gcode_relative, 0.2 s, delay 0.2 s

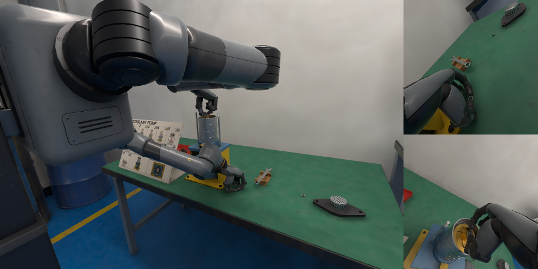R 574 10 305, 0 -1 -100, 97 -23 1, 3, tips 17 33 107, 25 60 108, 6 45 64, -14 42 57. L 522 -147 -1, 1 1 -100, -94 34 -1, 1, tips 17 -33 107, 25 -57 109, 6 -45 63, -14 -42 57. Base. Camera -94 -499 456, 74 61 -27, 62 -78 -8

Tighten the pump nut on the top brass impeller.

T1 G91 G1 X1.2 Y1.9 Z-1.1 A0.1 B0.3 C22.6 S2.2
T2 G91 G1 X0.0 Y0.0 Z0.0 A0.0 B0.0 C0.0 S0.0
